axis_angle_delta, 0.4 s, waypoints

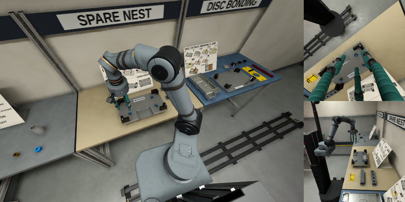R 441 196 236, 0 1 -100, -19 98 1, 60. Base. Head -17 52. Camera 12 147 783, 59 -18 -78, -29 -96 0

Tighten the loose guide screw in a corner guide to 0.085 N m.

done
